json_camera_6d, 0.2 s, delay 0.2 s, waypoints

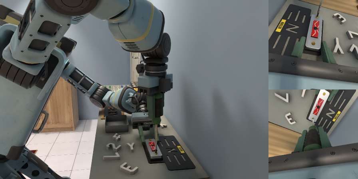R 67 74 681, 2 97 23, 71 -17 68, 29. L 58 188 808, 12 67 -73, -99 5 -12, 42. Base. Camera 381, -1 -98 -22
{"right": {"position": [0.067, 0.074, 0.681], "rotation": [-0.702, -0.145, 0.698, 0.712, -0.174, 0.680], "gripper": 0.029}, "left": {"position": [0.058, 0.188, 0.808], "rotation": [0.042, -0.738, -0.673, -0.992, 0.050, -0.116], "gripper": 0.042}, "base": [0.000, 0.000, 0.000]}

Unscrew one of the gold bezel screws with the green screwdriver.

{"right": {"position": [0.065, 0.078, 0.680], "rotation": [-0.997, 0.039, -0.065, -0.072, -0.227, 0.971], "gripper": 0.000}, "left": {"position": [0.059, 0.188, 0.807], "rotation": [0.044, -0.737, -0.675, -0.992, 0.048, -0.116], "gripper": 0.030}, "base": [0.000, 0.000, 0.000]}
